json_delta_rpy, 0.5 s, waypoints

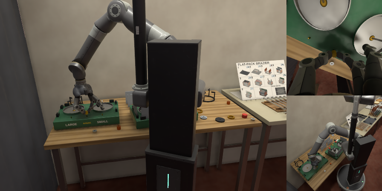R 66 586 107, 4 -2 -100, 84 -54 4, 9, tips 0 -18 174, 30 95 177, 0 15 177, -30 95 176. Base. Camera -921 -193 656, 87 35 -36, 36 -93 -3

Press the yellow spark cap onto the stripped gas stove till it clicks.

{"arm": {"position": {"x": 0.0, "y": 0.0, "z": -8.0}, "rotation": {"roll": 0.1, "pitch": 0.0, "yaw": -0.1}, "grip": 0.00, "thumb": {"thumb_x": 0.0, "thumb_y": 32.4, "thumb_z": -18.0}, "index": {"index_x": 0.0, "index_y": -0.1, "index_z": 0.1}, "middle": {"middle_x": 0.0, "middle_y": -48.4, "middle_z": -33.4}}}
